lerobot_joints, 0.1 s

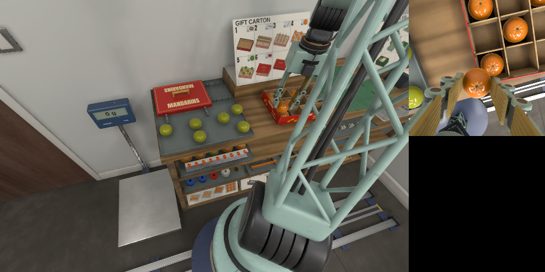R joints 53 20 128 3 32 -15, 363 -433 127, 1 2 -100, -65 -76 -3, 51. Torso joints 78. Camera 44 172 640, 53 -32 -79, -52 -86 0
{"j1.pos": 53.3, "j2.pos": 20.0, "j3.pos": 128.2, "j4.pos": 2.7, "j5.pos": 32.4, "j6.pos": -14.9, "grip.pos": 29, "t1.pos": 77.9}

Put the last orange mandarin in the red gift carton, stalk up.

{"j1.pos": 56.7, "j2.pos": 22.0, "j3.pos": 124.6, "j4.pos": 0.0, "j5.pos": 33.3, "j6.pos": -16.1, "grip.pos": 28, "t1.pos": 77.9}
